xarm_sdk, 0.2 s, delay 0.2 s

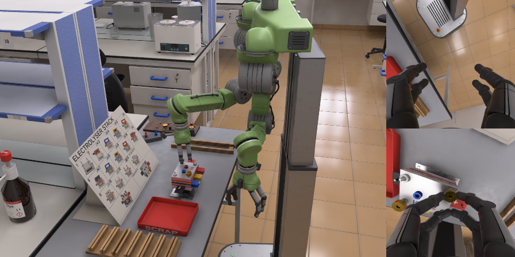R 360 22 122, -7 -1 -100, 17 -99 0, 19, tips 18 -17 147, 18 17 146, -18 6 142, -18 -6 142. L 113 348 131, 0 0 -100, -83 56 0, 93, tips 18 54 147, 18 -54 147, -18 -55 146, -18 55 147. Base. Camera 180 1517 1076, 8 -88 -48, -100 -8 -4
right.set_servo_cartesian([360.2, 22.2, 121.8, -179.9, 3.9, 9.8])
right.set_gripper_position(126)
right.move_thumb(18.2, -17.3, 146.9)
right.move_index(18.4, 17.4, 146.3)
right.move_middle(-18.4, 6.0, 142.4)
right.move_ring(-18.4, -5.9, 142.4)
left.set_servo_cartesian([113.2, 347.6, 130.8, 180.0, -0.1, -123.9])
left.set_gripper_position(624)
left.move_thumb(18.4, 54.2, 146.6)
left.move_index(18.4, -54.4, 146.7)
left.move_middle(-18.4, -54.6, 146.5)
left.move_ring(-18.4, 54.8, 146.5)
base.move(0.0, 0.0, 0.0)

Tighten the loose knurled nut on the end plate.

right.set_servo_cartesian([363.2, 18.3, 121.6, -179.8, 3.9, 27.4])
right.set_gripper_position(165)
right.move_thumb(18.2, -20.7, 147.2)
right.move_index(18.4, 20.7, 146.6)
right.move_middle(-18.4, 9.1, 142.7)
right.move_ring(-18.4, -8.9, 142.7)
left.set_servo_cartesian([113.2, 347.7, 130.8, 179.9, 0.0, -123.9])
left.set_gripper_position(626)
left.move_thumb(18.4, 54.1, 146.6)
left.move_index(18.4, -54.9, 146.6)
left.move_middle(-18.4, -55.1, 146.4)
left.move_ring(-18.4, 55.5, 146.4)
